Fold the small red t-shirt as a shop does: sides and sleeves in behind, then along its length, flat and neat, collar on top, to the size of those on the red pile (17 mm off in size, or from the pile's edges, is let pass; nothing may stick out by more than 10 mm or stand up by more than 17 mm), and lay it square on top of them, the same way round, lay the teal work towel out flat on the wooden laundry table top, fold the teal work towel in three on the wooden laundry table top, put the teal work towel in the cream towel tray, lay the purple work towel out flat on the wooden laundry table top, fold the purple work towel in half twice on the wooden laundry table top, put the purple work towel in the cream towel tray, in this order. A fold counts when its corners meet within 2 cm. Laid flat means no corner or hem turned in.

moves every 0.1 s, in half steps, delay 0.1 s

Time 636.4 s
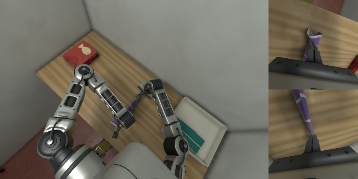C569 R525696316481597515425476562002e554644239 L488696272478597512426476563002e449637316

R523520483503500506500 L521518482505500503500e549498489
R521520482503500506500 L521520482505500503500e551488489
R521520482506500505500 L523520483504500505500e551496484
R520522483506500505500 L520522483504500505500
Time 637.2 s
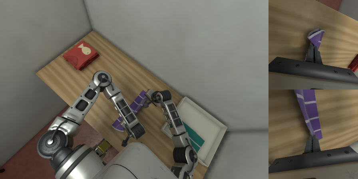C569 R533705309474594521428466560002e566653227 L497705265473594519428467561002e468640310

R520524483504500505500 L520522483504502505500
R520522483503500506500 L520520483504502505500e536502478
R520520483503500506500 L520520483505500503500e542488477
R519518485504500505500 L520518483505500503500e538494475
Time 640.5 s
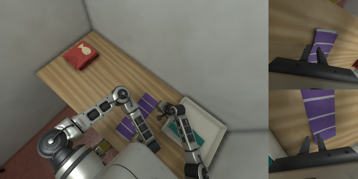C569 R552711294473594522428465560024e579657211 L515711250473594522428465560024e489643294

hold
L500500500500500500500
hold
R500500500498500499500
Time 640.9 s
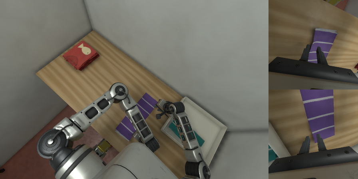C569 R552708294476595520427469561024e579655213 L515708250476595519427469561024e487641297

hold
R500500500500500500500
hold
L494496503499496497500
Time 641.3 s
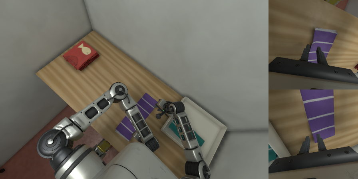C569 R552708294476595519427469561024e579655213 L515708250476595519427469560024e487641297

L488492510497492494500
L484490517497490494500
L484488518497488494500
L482486518496486491500
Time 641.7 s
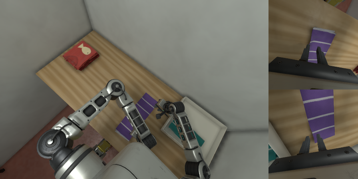C569 R552708294476595519427469561024e579655213 L512707252479596516422473557024e483640300

L481486519496486491500
L480486521496486491500
L479486523496484491500
L476488524495482488500
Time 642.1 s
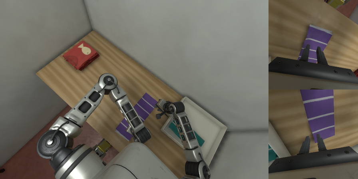C569 R552708294476595519427469561024e579655213 L508703257484598511415481548024e475638307

L476490524495482488503
R498498499498504499500 L475492525495482488500
R496496498496510500503 L477494526493482487500
R496496498496514500500 L474496527491480486500
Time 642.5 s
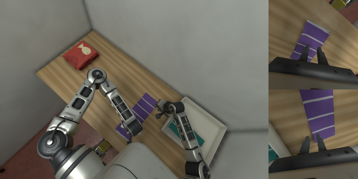C569 R552708294477595519428470563024e579655213 L503701262492600505407491537027e462637313

R495496497494516499500 L473500529489478487500
R493494496494518499500 L475500530487478486500
R490494497494518499504 L474500532485478485500
R491494495492520498500 L474500532486476484500
